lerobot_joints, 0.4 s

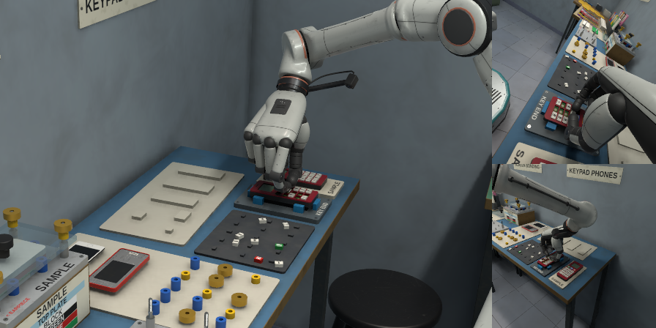R joints 21 38 76 0 107 -152, 607 -89 37, -10 4 -99, 0 100 5, 0, tips 24 52 154, 26 81 156, 9 63 91, -14 60 81, -31 58 74. Torso joints 425. Base. Camera 41 1292 705, 40 -83 -38, -89 -45 5
{"j1.pos": 21.4, "j2.pos": 37.7, "j3.pos": 76.4, "j4.pos": 0.1, "j5.pos": 107.0, "j6.pos": -152.0, "grip.pos": 0, "thumb_x.pos": 24.1, "thumb_y.pos": 51.5, "thumb_z.pos": 154.3, "index_x.pos": 25.7, "index_y.pos": 81.2, "index_z.pos": 156.5, "middle_x.pos": 9.4, "middle_y.pos": 63.2, "middle_z.pos": 91.1, "ring_x.pos": -14.0, "ring_y.pos": 59.9, "ring_z.pos": 81.2, "little_x.pos": -31.1, "little_y.pos": 58.4, "little_z.pos": 73.8, "t1.pos": 425.0, "forward.pos": 0.0, "left.pos": 0.0, "turn_left.pos": 0.0}

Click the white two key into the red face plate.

{"j1.pos": 21.6, "j2.pos": 37.1, "j3.pos": 77.7, "j4.pos": 1.5, "j5.pos": 105.0, "j6.pos": -152.4, "grip.pos": 0, "thumb_x.pos": 24.5, "thumb_y.pos": 54.7, "thumb_z.pos": 152.7, "index_x.pos": 25.8, "index_y.pos": 78.0, "index_z.pos": 154.9, "middle_x.pos": 9.4, "middle_y.pos": 62.8, "middle_z.pos": 91.3, "ring_x.pos": -14.4, "ring_y.pos": 59.5, "ring_z.pos": 81.3, "little_x.pos": -30.6, "little_y.pos": 58.4, "little_z.pos": 73.7, "t1.pos": 425.0, "forward.pos": 0.1, "left.pos": 0.0, "turn_left.pos": 0.0}
